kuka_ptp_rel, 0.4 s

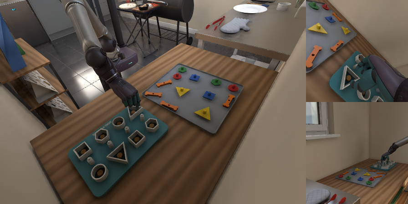R joints 54 30 36 94 14 34 -54, 569 -163 87, 0 0 -100, 95 31 0, 24, tips 15 20 124, 15 74 126, 7 43 74, -10 40 66, -21 39 59. Torso joints 536. Base. Camera 1000 -356 564, -56 41 -72, 64 77 -7

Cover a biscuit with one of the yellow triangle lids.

PTP_REL {A1 -4.03, A2 -3.20, A3 -0.64, A4 0.07, A5 -0.68, A6 0.80, A7 5.18}
GRIP(24.6)
